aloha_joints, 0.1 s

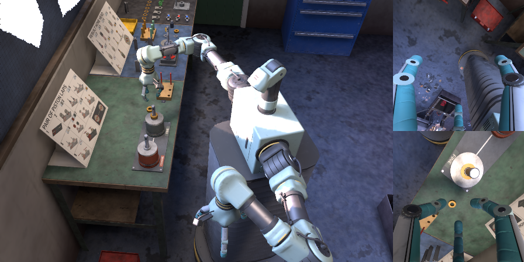R joints 79 83 -74 102 129 -116 68, 391 -513 191, 1 1 -100, 98 -18 1, 53, tips 0 -35 146, 30 17 146, -29 17 146. L joints 137 73 -100 122 -117 147 -49, 305 367 385, 0 0 -100, 72 -70 0, 142, tips 0 82 147, 71 -41 147, -71 -41 147. Torso joints 387. Base. Camera 533 850 1390, -19 -65 -73, -97 25 2
[2.399, 1.277, -1.738, 2.137, -2.043, 2.559, -0.852, 1.00, 0.000, 0.082, 0.147, 0.071, -0.041, 0.147, -0.071, -0.041, 0.147, 1.382, 1.448, -1.289, 1.783, 2.247, -2.026, 1.185, 0.37, 0.000, -0.035, 0.146, 0.030, 0.017, 0.146, -0.029, 0.017, 0.146, 0.387, 0.000, 0.000, 0.000]

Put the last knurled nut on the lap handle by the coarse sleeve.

[2.398, 1.277, -1.738, 2.138, -2.043, 2.558, -0.851, 1.00, 0.000, 0.082, 0.147, 0.071, -0.041, 0.147, -0.071, -0.041, 0.147, 1.292, 1.457, -1.252, 1.710, 2.191, -1.961, 0.490, 0.37, 0.000, -0.035, 0.146, 0.030, 0.017, 0.146, -0.029, 0.017, 0.146, 0.387, 0.000, 0.000, 0.000]
